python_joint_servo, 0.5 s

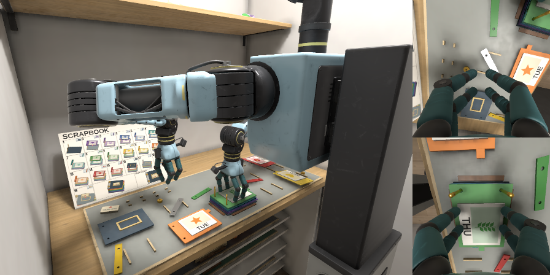R joints 76 14 -111 109 -112 73 -80, 306 11 57, 0 0 -100, 100 1 0, 67, tips 19 -43 131, 19 41 131, -19 41 131, -19 -41 131. L joints 86 54 -104 112 -99 74 -108, 428 206 126, 0 -1 -100, -97 -23 0, 13, tips 19 14 131, 19 -15 131, -19 -15 131, -19 15 131. Torso joints 746. Base. Camera -256 520 501, 78 -55 -29, -58 -81 -1
right.servo_j([1.323, 0.244, -1.929, 1.902, -1.953, 1.270, -1.391])
right.gripper.move(0.067)
right.move_thumb(0.019, -0.043, 0.131)
right.move_index(0.019, 0.041, 0.131)
right.move_middle(-0.019, 0.041, 0.131)
right.move_ring(-0.019, -0.041, 0.131)
left.servo_j([1.495, 0.945, -1.820, 1.948, -1.727, 1.295, -1.878])
left.gripper.move(0.013)
left.move_thumb(0.019, 0.014, 0.131)
left.move_index(0.019, -0.015, 0.131)
left.move_middle(-0.019, -0.015, 0.131)
left.move_ring(-0.019, 0.015, 0.131)
torso.move(0.746)
base.move(0.000, 0.000, 0.000)

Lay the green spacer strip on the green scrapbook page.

right.servo_j([1.352, 0.360, -1.872, 2.035, -1.934, 1.339, -1.081])
right.gripper.move(0.075)
right.move_thumb(0.019, -0.045, 0.131)
right.move_index(0.019, 0.045, 0.131)
right.move_middle(-0.019, 0.045, 0.131)
right.move_ring(-0.019, -0.045, 0.131)
left.servo_j([1.485, 0.914, -1.822, 1.940, -1.736, 1.290, -1.853])
left.move_thumb(0.019, 0.015, 0.131)
left.move_middle(-0.019, -0.015, 0.132)
